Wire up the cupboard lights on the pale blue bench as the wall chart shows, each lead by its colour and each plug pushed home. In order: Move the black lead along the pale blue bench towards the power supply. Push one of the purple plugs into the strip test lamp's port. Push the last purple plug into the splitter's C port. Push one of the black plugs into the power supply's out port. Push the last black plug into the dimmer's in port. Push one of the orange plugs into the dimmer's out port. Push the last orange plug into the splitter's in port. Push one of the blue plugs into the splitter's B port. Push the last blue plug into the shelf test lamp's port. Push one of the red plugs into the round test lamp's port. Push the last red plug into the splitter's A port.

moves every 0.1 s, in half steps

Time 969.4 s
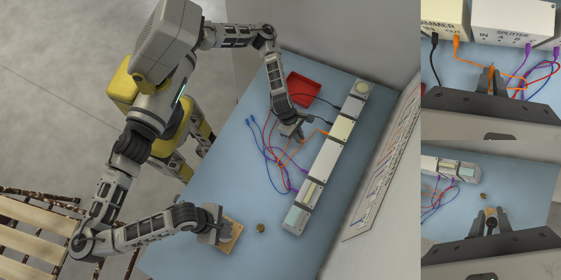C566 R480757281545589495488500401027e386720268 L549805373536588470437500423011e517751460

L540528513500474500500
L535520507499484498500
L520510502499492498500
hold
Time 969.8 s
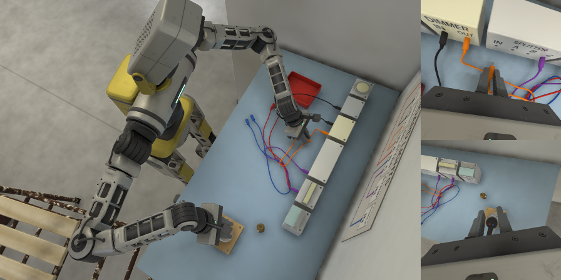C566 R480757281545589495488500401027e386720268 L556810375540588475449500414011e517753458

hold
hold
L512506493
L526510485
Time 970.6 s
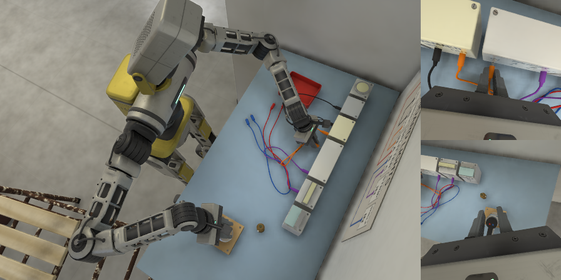C566 R480757281545589495488500401027e386720268 L564812370540589476448501415011e518753451

L520498486499500498500
L521494488498500497500
L529494483496500493500e505492485
L526492485496500493500
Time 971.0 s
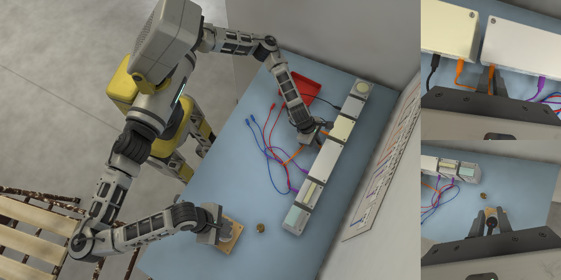C566 R480756281545589495488500401027e386720268 L566812368540588476448501415011e518752448

L524492486
hold
L518494492495500496500
L511496496
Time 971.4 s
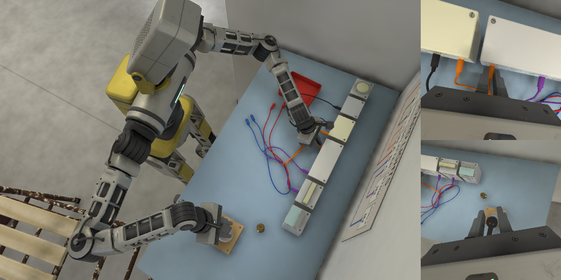C566 R480756281545589495488500401027e386720268 L566812368540589476448500415011e519752448

L503500501498500497500
L498502504499500498500
L495502503500500500500
hold
hold
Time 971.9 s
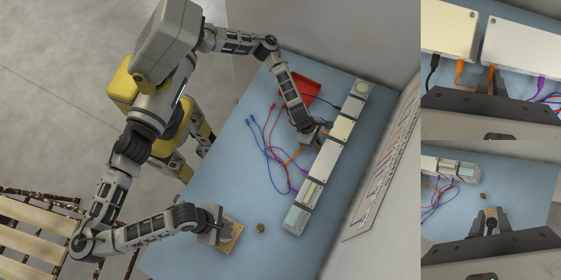C566 R480757281545589495488500401027e386720268 L566812368541588475448500415011e519752449

L495502503501500502516
hold
hold
L500500500
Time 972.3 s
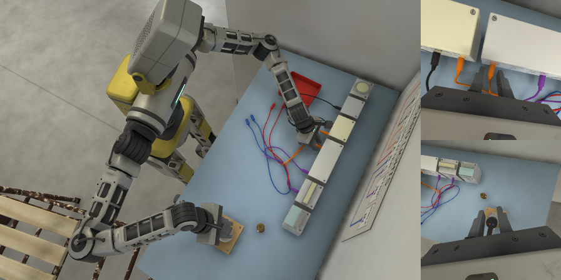C566 R480757281545589495488500401027e386720268 L566813369540588476448500415027e518752449

R501494506500498500500 L497494502
R503484517500494500500 L490482506
R507480535500486500500 L482464517
R511484558499474498500 L478446534
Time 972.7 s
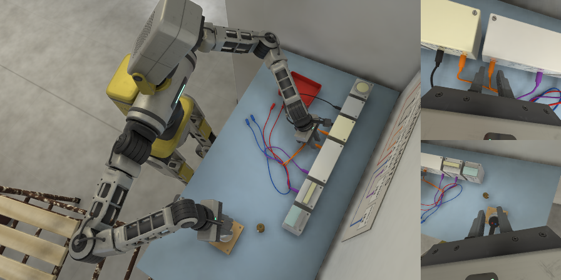C566 R481754285545589497493501400027e388718267 L563809371540588476448500415027e519751452

R514500575499466498500 L477434551500502500500
R514520580501464497500 L476434565501504502500
R514534580501464497500 L476436574501504502500
R513538578501464497500 L477436576501504502500
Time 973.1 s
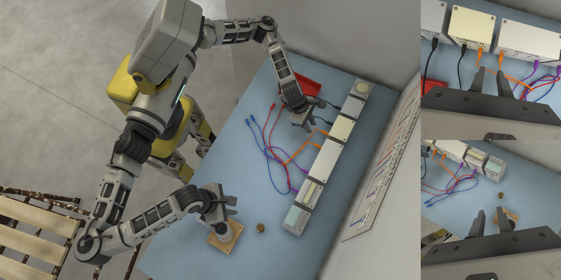C566 R484757301546588508518500402027e394715266 L558795383539588475446500416027e517745467

R513536578501462497500 L476436577501504502500
R513536578501462497500e547482493 L476436577501504502500
R513536578502464496500e556480497 L477436576501504502500
R512536579502464496500e562482498 L477436576501504502500
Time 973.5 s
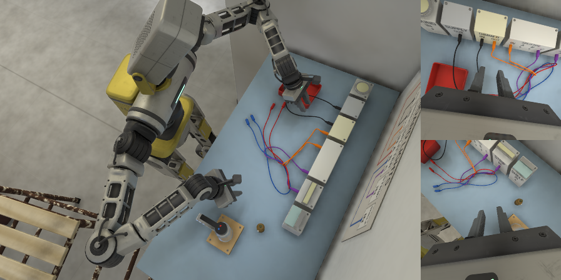C566 R487765318544587521544500410027e404712265 L553781400538589474444500417027e512736483

R512536579501464497500 L477436576
R512538579502464499500 L477436576501504502500
R513536578503464498500 L477438576
R512536576503464498500 L477436576501504502500
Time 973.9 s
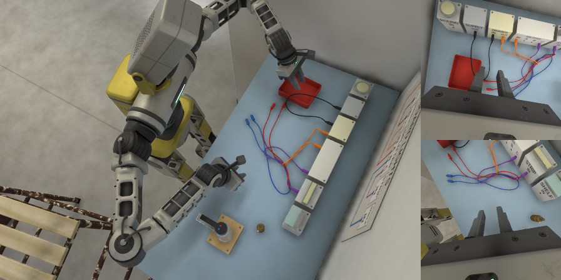C566 R489772333538587532564500423027e420710265 L549769414537589474442500418027e501727497

R511536577502464496500e582500517 L476438574
R511536577501464497500 L478442573500504500500
R511536577502462499500 L481462562
R511536577503464498500 L487490545501502502500
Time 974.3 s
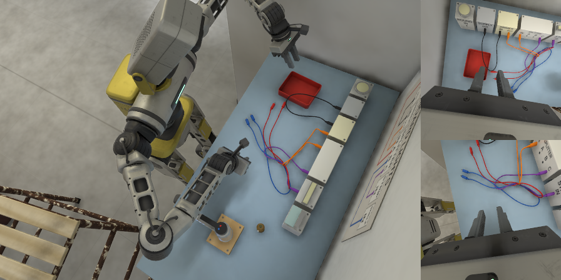C566 R492781351528586543584500446027e439711270 L543756431536589473440500420027e487720507

R511536575503464498500 L494508525
R511536575503464498500e576520543 L497508511
R510536576502464499500e575522549
R507538575502464499500e570526552
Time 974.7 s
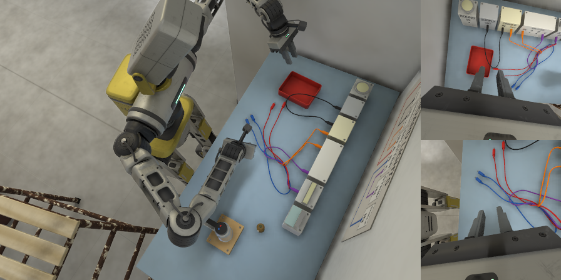C566 R494789368516585551596500471027e456716280 L542757434535590473440500420027e484719509

R510536576504464500500
R511536575504464500500
R510536573502464499500
R509536574502464499500
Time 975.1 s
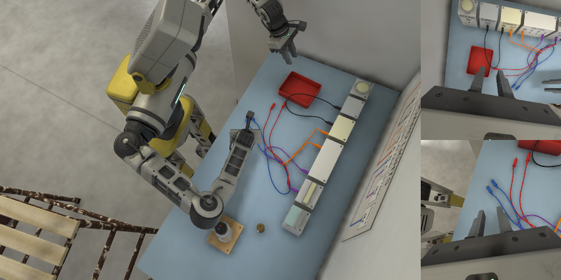C566 R496797384501583555600500497027e468724292 L542757434535590473440500420027e484719509

R509538574502464499500
R509538571503464498500
R507534559504470500500
R506528541503482501500
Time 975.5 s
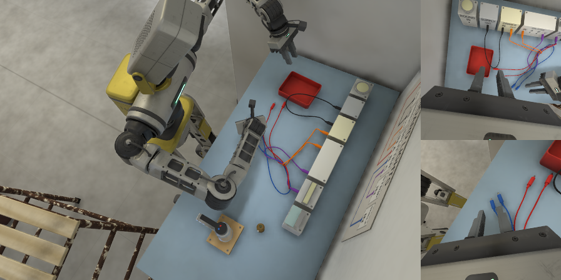C566 R498805398487582556597500523027e476735307 L542757434535590473440500420027e484719509

R504520523500490500500
hold
hold
hold
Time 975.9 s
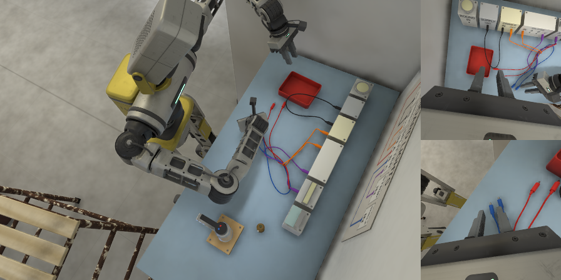C566 R498807402484582555596500527027e477738310 L542757434535590473440500420027e484719509

hold
R498516504
R498532508502498499497
R495544512502496499500
